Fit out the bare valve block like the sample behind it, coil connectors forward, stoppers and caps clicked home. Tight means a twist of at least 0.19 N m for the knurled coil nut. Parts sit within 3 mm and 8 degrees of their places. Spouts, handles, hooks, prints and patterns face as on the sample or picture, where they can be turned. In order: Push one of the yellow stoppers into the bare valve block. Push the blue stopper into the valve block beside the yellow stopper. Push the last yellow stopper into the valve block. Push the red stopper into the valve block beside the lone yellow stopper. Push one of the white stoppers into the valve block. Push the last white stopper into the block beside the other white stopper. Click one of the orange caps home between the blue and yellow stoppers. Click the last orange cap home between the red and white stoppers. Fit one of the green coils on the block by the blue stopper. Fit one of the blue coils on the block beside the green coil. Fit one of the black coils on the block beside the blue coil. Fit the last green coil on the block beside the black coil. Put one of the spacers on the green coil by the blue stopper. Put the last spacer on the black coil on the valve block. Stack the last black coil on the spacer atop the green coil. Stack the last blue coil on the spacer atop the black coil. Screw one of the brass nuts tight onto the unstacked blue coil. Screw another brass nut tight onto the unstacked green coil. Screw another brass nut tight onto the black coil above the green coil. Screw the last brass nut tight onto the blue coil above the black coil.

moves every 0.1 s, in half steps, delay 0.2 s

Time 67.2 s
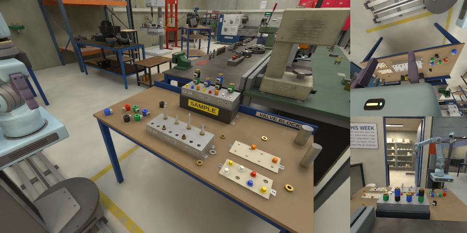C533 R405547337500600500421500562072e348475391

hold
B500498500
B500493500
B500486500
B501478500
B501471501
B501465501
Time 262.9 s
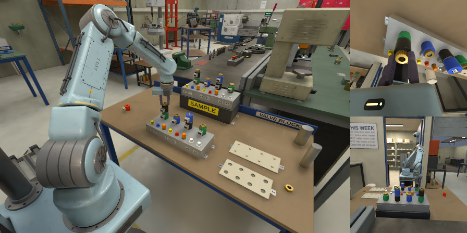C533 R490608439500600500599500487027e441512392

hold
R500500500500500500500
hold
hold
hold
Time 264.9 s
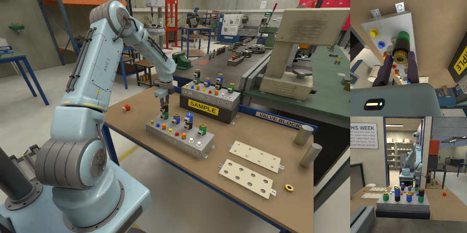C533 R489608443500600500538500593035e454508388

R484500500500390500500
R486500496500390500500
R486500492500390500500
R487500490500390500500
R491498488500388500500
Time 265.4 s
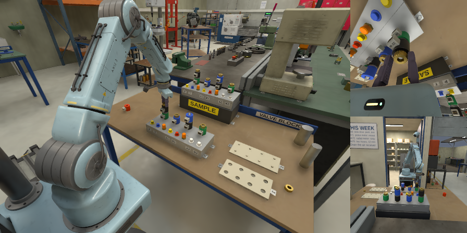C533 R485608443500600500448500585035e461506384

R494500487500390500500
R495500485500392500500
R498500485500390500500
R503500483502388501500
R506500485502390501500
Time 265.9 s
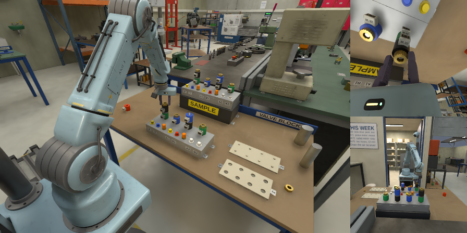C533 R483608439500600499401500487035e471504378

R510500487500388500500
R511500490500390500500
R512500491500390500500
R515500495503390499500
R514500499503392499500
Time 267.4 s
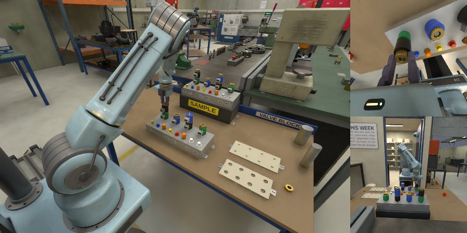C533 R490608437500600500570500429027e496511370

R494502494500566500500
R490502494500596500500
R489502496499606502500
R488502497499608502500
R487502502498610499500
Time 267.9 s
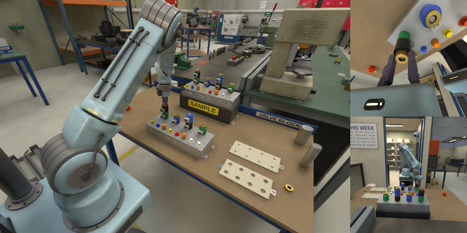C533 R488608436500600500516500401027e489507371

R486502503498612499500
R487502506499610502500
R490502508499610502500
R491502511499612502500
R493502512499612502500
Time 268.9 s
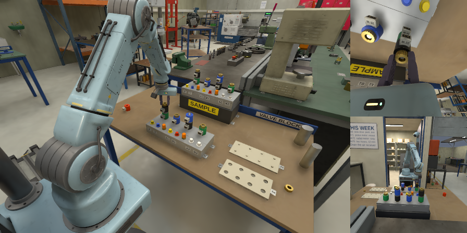C533 R484608440500600500406500533027e467504380

R510504511499612502500
R512504507499612502500
R513504505500610500500
R515504502500610500500
R514504499500608500500
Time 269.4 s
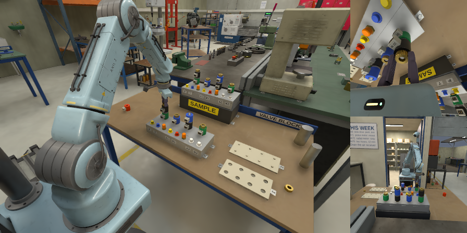C533 R486608442500600500482500598027e458506385

R514504497500610500500
R513504494500612500500
R512504491500612500500
R511504490500610500500
R507504488499610502500
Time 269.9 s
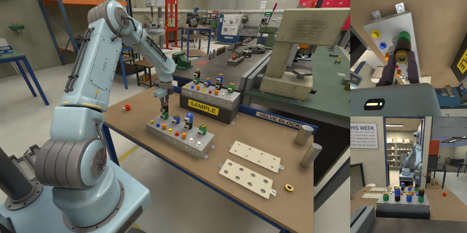C533 R490608441500600500575500566027e449509389

R505506487499612502500
R502506485498612499500e451524520
R501504487498594499500e456522518
R500504493500550500500e478514510
R502504497
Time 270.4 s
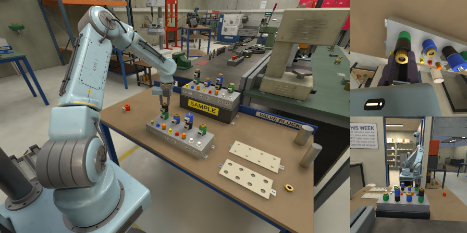C533 R490608438500600500596500473027e438513394

hold
hold
R500500500500500500500
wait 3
R500500500500500500510
R500500500500500500508
hold
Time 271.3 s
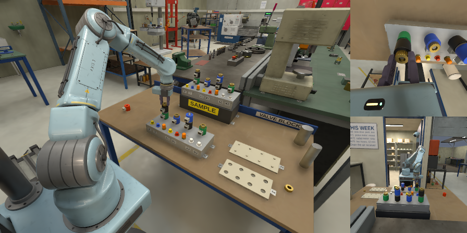C533 R490608438500600500594500466027e437514394

hold
R502502501500488500500
R504504505500448500500
R506504510500410500500
R503500514500392500500
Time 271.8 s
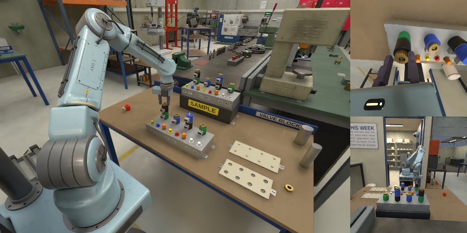C533 R490608438500600500597500474035e439513393

R498500515500390500500
R494500515500388500500
R491498511500390500500
R488498509500388500500
R486500508500390500500
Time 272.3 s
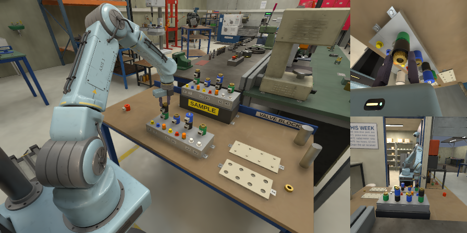C533 R490609442500600500573500568035e450509390

R484500504500390500500
R484500500500392500500
R485500498500390500500
R487500495500390500500
R487500490500390500500
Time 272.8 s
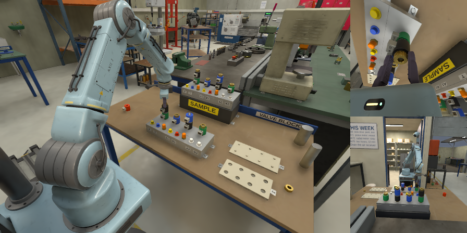C533 R487608443500600500489500599035e457507386

R488500488500390500500
R491500488503390499500
R494500487502390501500
R498498485500388500500
R502500485500388500500
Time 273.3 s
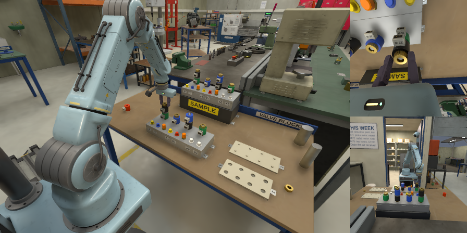C533 R483609441500600500409500541035e465504381

R505500484501390498500
R506500485501390498500
R507500488500390500500
R512500491500390500500
R516500493500388500500
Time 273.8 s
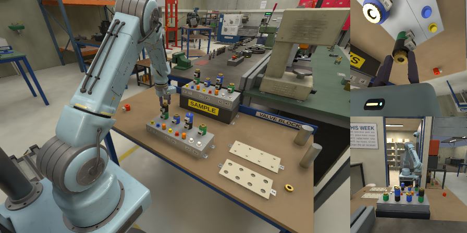C533 R484608436500600500425500434035e478504375

R515500495500390500500
R514500499502392501500
R515500502502394501500
R513500505500396500500
R508500510500400500465
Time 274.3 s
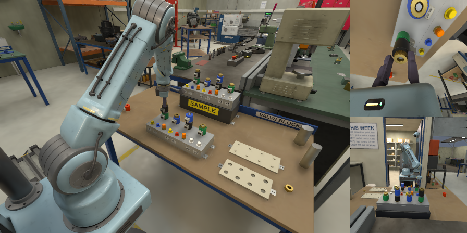C533 R487608435500600500509500400035e487506372

R505500508500434500500
R503500502500476500500
hold
R501500498500506500500
R498500496500540500500
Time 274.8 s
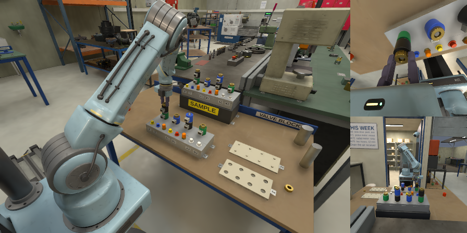C533 R490608437500600500570500429027e494510370

R491500495500582500500
R489500496500604500500
R488500497500610500500
R487500499499610502500
R487500502499612502500
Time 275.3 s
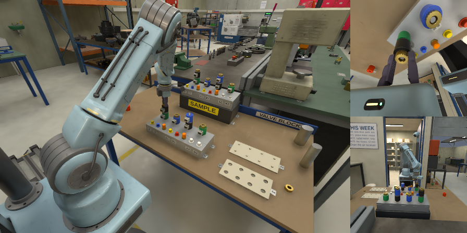C533 R488608436500600500528500404027e489507372

R488500504499612502500
R489502507497614501500
R492502509497612501500
R493502512497612501500
R496502511497612501500
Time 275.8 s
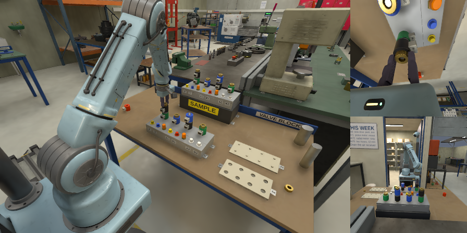C533 R485608437500600500430500428027e478504375

R499502513499612502500
R502502513499612502500
R503502514499612502500
R507502511499612502500
R508502510499612502500
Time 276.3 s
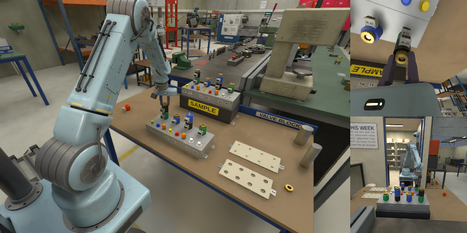C533 R484608440500600500403500525027e467504380

R511502509499612502500
R513502505499612502500
R514502504499612502500
R513504501500612500500
R514504497500612500500
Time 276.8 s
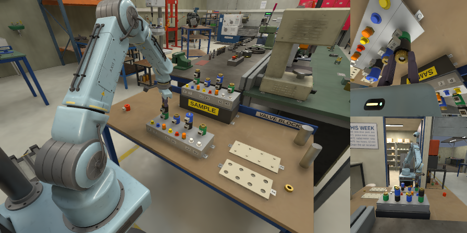C533 R486608442500600500474500597027e458506385

R513504494500612500500
R512504491500612500500
R511504490497612501500
R508504491497602501500
R505504491500588500500
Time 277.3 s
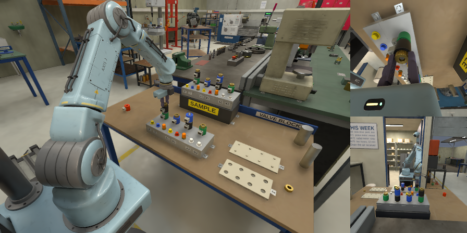C533 R489608441500600500571500571027e449509390

R502502492500566500500
R501502494500546500500
R502502497500530500500
R502502497500520500500
hold
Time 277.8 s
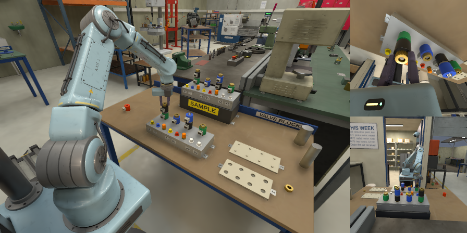C533 R490608439500600500600500506027e441512393

hold
R501502498500502500510
R501502498500502500509
hold
hold
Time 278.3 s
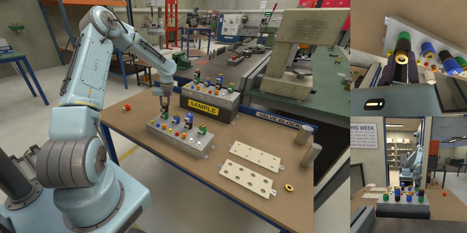C533 R491608439500600500600500499029e441512393

R500500500
R503488499
R507472500
R518460490500492500500
R532458475500480500500
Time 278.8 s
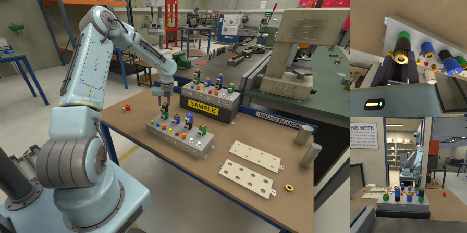C533 R491608439500600500600500499036e441512392

R558470450500464500500
R581486430500448500500
R595504419500440500500
R597514416500438500500
R597522416498438499500
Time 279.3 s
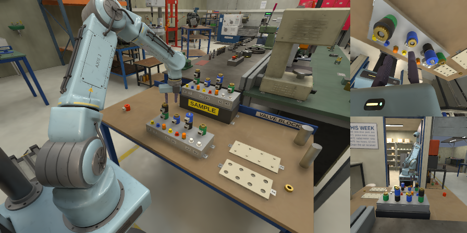C533 R503600429500600500597500525036e450504385

R596526417500438500500
R595528419500438500500
R596530417501440498500
R595532419501440498500
R592532420500440500500
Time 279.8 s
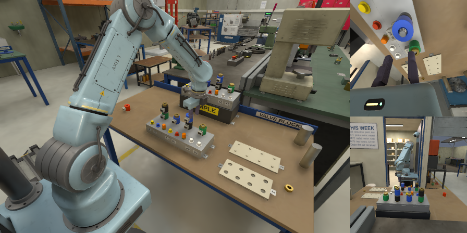C533 R531606404500600500563500578036e480503373

R595534419498438499500
R596536417498438499500
R593534418500440500500
R594534416500438500500
R595534419501438498500
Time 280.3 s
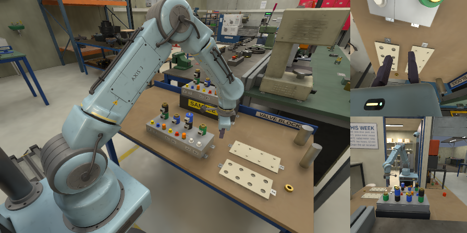C533 R554615384500600500517500599036e499508362

R594534421501440498500
R594536416501440498500
R593536418500440500500
R592534420500440500500
R591534422501440498500
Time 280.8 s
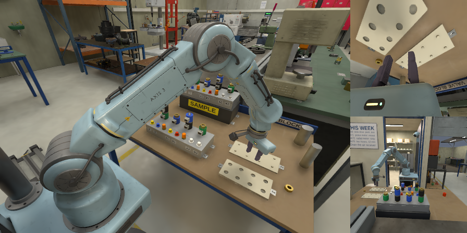C533 R582625359500600500455500589036e524523341

R584536426501446498500
R572538438499454497500
R550536460498468499500
R525530482500484500500
R508520495
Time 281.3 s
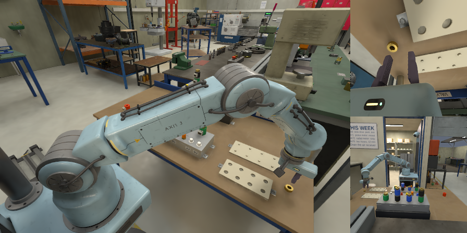C533 R604635340500600500418500557036e536543326

hold
hold
hold
hold
R500512500
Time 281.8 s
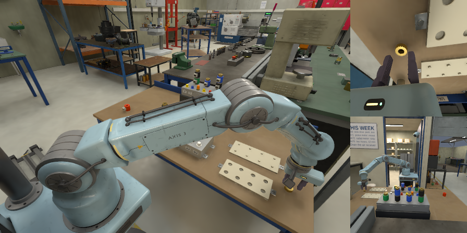C533 R606638338500600500416500554036e537545325

R502524497
R502528497
R501522498500500500464
R500514500
hold
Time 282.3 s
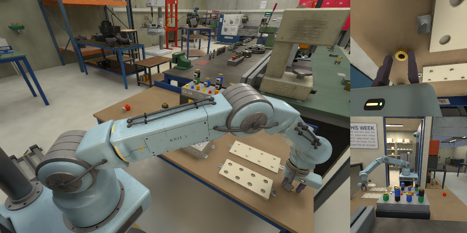C533 R606643338500600500416500554036e538548325

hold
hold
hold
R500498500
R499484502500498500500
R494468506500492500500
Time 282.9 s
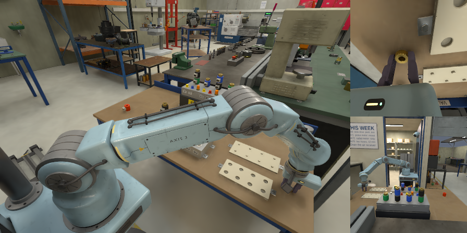C533 R606644338499600500416500554027e539549325

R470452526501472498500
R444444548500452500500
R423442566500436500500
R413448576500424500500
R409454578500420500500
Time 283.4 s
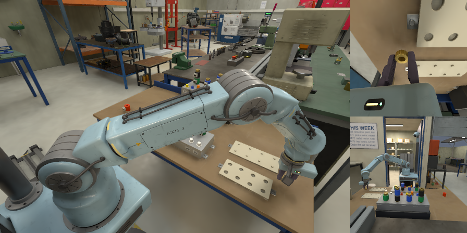C533 R598633345500600500405500530027e532533328

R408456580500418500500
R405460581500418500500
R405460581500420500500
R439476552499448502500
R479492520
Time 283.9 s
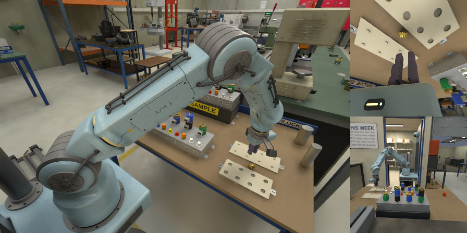C533 R575622365500600500407501462005e523518332

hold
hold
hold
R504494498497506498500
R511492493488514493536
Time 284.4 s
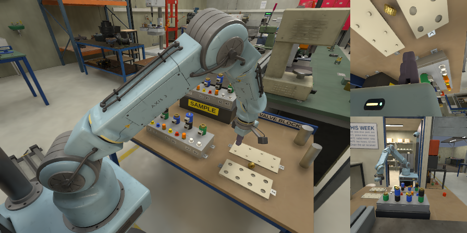C533 R568619371500600500418500442000e519514334

R520508486471528485500
R529526478455542478500
R533534476440546476500
R533534473430546477500
R529534475428544480500
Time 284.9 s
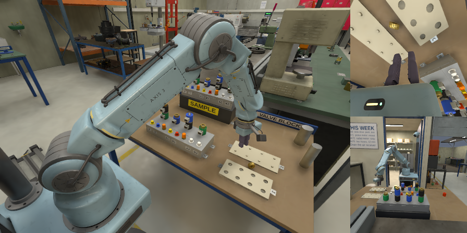C533 R573621368509596474407499464030e516520353

R522530478431538487500
R517528480439534494500
R511530486453524497500
R506532494472514500500
R502524497487506499500
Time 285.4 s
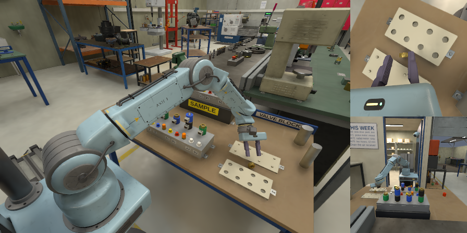C533 R579629362500563422400500500036e518553376

hold
hold
hold
R500502500
R501510503
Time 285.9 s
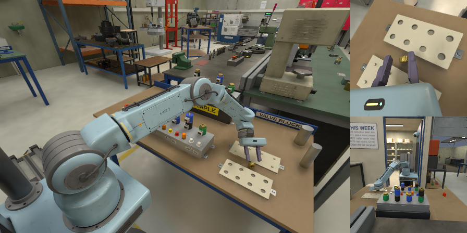C533 R579633361497556417400500504036e518560377

R502520504
R503528502
R503530502
R502526501
R500516500500500500464
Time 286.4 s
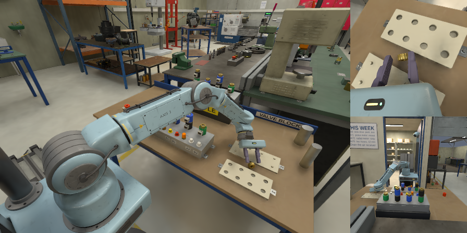C533 R580638362497556417400500504036e519565377

R501508498
hold
R500500500
hold
hold
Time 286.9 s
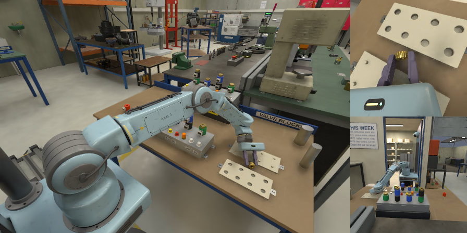C533 R580641362497556417400500504027e520567376

R500498500
R500484500
R496468502503498499500
R481454517516492500500
R463446534530484501500
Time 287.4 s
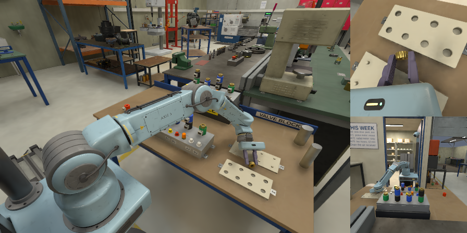C533 R580638362497556417400500504027e519566377

R446444547541478501500
R437452555551474505500
R428454562558472509500
R419454570565468513500
R409452578570464519500
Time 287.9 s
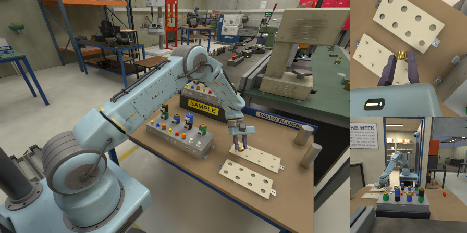C533 R566624374509584447402499482027e509527370

R403452580569464525500
R404452578567464528500
R405452576564464533500
R406450572560464536500
R406448572554464539500
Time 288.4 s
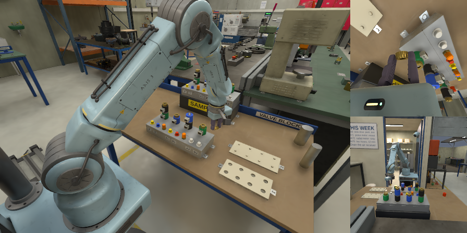C533 R542613394499600502412500453027e505506350

R411452568547466538500
R425466555536472533500
R445484537525480524500
R471504522514488515500
R490516508
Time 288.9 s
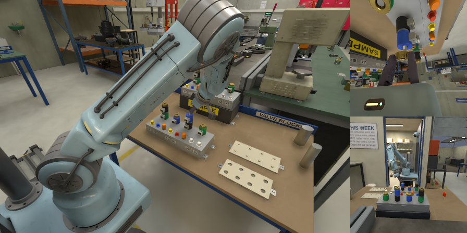C533 R519602411464586536430500429027e515508331

R499512502
hold
hold
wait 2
R502508501
R503516499
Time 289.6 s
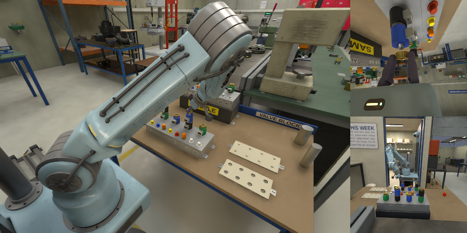C533 R516604413458583538432500426027e519513330

R503516499
R501514498500500500510
R500508500500500500509
hold
hold
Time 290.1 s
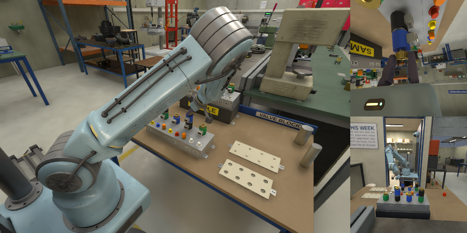C533 R517607412458583538432500426029e521515331

R502500501499494497500
R502500497488466481500
R503500495478436463500
R504502498478420452500
R509502496482418448500
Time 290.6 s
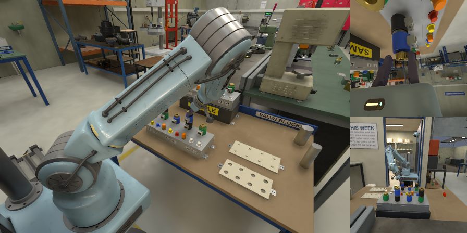C533 R517607412461588526446501416036e517513338

R512502496491420445500
R512502500497420450500
R510502503502418469500
R508500507503424488464
R507500504501452498500
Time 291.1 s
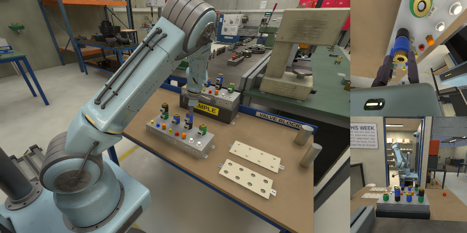C533 R520608411495600500512500401036e506506349

hold
R499500502500498500500
R500500500
hold
R498500499500508500500
